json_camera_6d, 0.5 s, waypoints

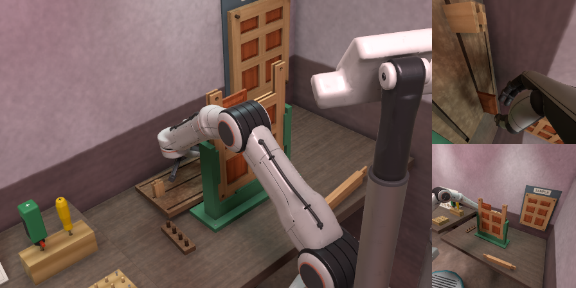R -27 22 1823, 72 20 67, -60 -32 73, 33, tips 21 39 177, 33 94 178, 9 93 178, -14 57 94, -30 56 84. Base. Camera 1133, -5 -83 -55
{"arm": {"position": [-0.027, 0.022, 1.823], "rotation": [-0.357, 0.928, 0.109, -0.600, -0.317, 0.734], "gripper": 0.033, "thumb": [0.021, 0.039, 0.177], "index": [0.033, 0.094, 0.178], "middle": [0.009, 0.093, 0.178], "ring": [-0.014, 0.057, 0.094], "little": [-0.030, 0.056, 0.084]}, "base": [0.000, 0.000, 0.000]}

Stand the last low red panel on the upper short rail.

{"arm": {"position": [-0.025, 0.064, 1.851], "rotation": [-0.357, 0.928, 0.109, -0.602, -0.317, 0.733], "gripper": 0.011, "thumb": [0.022, 0.050, 0.175], "index": [0.033, 0.087, 0.177], "middle": [0.009, 0.085, 0.176], "ring": [-0.014, 0.058, 0.092], "little": [-0.030, 0.056, 0.083]}, "base": [0.000, 0.000, 0.000]}
